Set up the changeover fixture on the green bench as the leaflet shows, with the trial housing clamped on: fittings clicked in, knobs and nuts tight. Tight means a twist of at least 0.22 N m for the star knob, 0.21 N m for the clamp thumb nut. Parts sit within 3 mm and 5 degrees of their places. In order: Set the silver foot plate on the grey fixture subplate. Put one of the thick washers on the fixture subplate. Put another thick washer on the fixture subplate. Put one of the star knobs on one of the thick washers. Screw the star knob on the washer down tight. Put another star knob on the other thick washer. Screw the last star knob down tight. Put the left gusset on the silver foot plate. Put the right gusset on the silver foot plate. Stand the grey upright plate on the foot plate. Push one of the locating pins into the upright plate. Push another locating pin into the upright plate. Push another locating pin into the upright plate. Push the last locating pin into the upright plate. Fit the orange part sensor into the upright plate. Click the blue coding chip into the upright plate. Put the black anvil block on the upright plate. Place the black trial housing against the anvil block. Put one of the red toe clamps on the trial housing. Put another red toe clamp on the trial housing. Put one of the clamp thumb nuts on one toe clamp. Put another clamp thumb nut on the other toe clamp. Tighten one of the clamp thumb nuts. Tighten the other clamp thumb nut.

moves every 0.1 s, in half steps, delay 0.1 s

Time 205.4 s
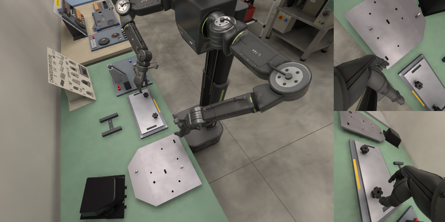C555 R445677419500600500451500413029t513511604i512568605m506537563r492534556l482533550e431594500 L494669345447548569496417555081t513511603i517411604m503410605r489410602l476412586e580588330

hold
Ri500501500
Rt500496501i501505501m499500507r500499502
Rt500489501i503513501m499506523r499498516l501498509
Rt500483500i504515500m498528538r498517539l500505529
Rt500483498i503514498m499548534r497546543l496530540
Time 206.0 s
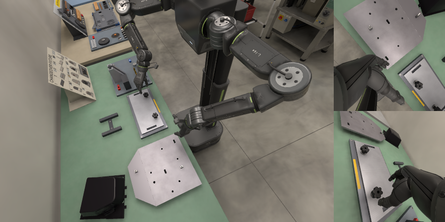C555 R445677419500600500451500413041t513504605i514577606m504538578r492531566l483531555e431594500 L494669345447548569496417555081t513511603i517411604m503410605r489410602l476412586e580588330

Ri502509498m499546519r498556528l493554526
Rm499526503r500535509l494548507
Rm500511499r500516499l498527494
Ri501500500r500507498l500509495
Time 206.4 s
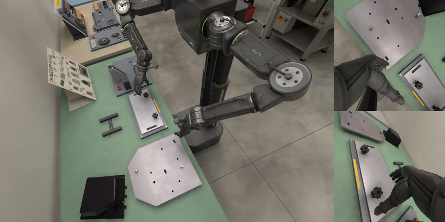C555 R445677419500600500451500413081t513490603i517589604m503586605r490584604l476582589e431594500 L494669345447548569496417555081t513511603i517411604m503410605r489410602l476412586e580588330

Rr500506499
hold
Rr500501500
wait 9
R492490514501494506500t500509501i500493501m500495500r500496500l500495502
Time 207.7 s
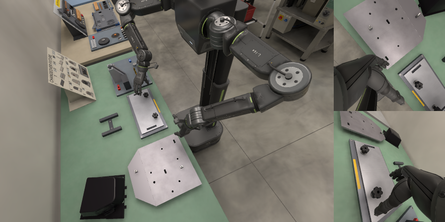C555 R445677419500600500451500413081t513490603i518589604m504589605r489590602l477586587e431594500 L494669345447548569496417555081t513511603i517411604m503410605r489410602l476412586e580588330

R483478527502488511500t500515501i500487501m500489500r500490500l500491504
R468460548501478520500t500516501i500486500m500487500r500488500l500489504
R458448563501472526500t500513500i500489500m500488500r500489500l500488502e508460582
R448440573502468531500t500513500i500488500m500488500r500488500l500490500e516464602
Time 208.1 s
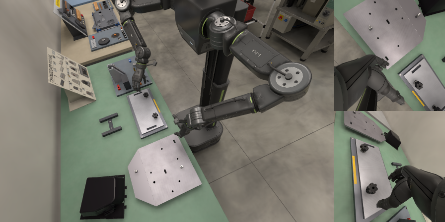C555 R441673424493600500458497409059t513505604i518575605m504577605r490579602l477573592e431591504 L494669345447548569496416555081t513511603i517411604m503410605r489410602l476412586e580588330

R444438578501466533500t500506500i500489500m500488500r500488500e526466612
R444440578503464534500t500505500i500495500m500493500r500489500l499499499e535476613
R444444578503464534500t500503500i500497500m500495500r500495500l499500500e542476613
R446456579503464534500t500505500i500497500m500499500r500497500
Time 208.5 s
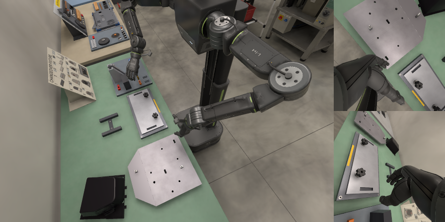C555 R432663436474597498479492403039t513514604i518564605m504565605r490565602l477565592e435585522 L494669345447548569496416555081t513511603i517411604m503410605r489410602l476412586e580588330

R445468581503466534500t501521495i500488498m500495499l500499500
R445484581503466534500t500503500i500498500m500499500
R443496580503466534500t500496500i500503500m500499500
R443508580503464534500i500506501
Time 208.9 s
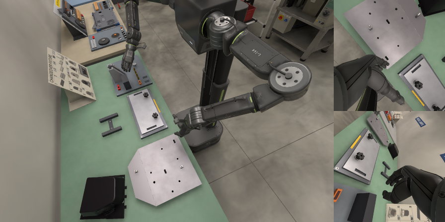C555 R422658449457590492500491400023t513524603i518558605m504562605r490564602l477565592e443582538 L494669345447548569496417555081t513511603i517411604m503410605r489410602l476412586e581588330

R443518580503464534500t500494501
R443522580503466534500
R442526579501466533500
R439534569502468531500
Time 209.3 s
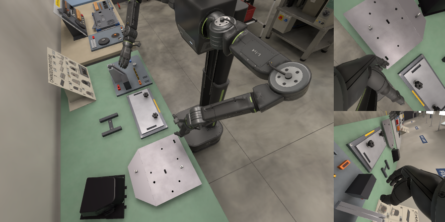C555 R411660461443580482522494403034t513516604i518563605m504562605r490564602l477564592e450582548 L493669345447548569496417555081t513511603i517411604m503410605r489410602l476412586e580588330

R435544557503472527500
R441548534502482518500
R452544512
R470530501
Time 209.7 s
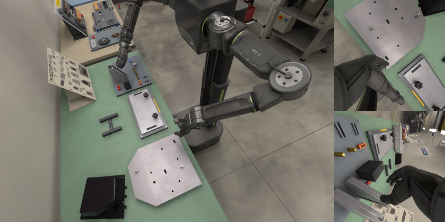C555 R400667469435572474537499407034t513516605i518563605m504562605r490564602l477564592e452588550 L493669345447549569496417555081t513511603i517411604m503410605r489410602l476412586e580588330

R487514498500500503500
hold
hold
hold
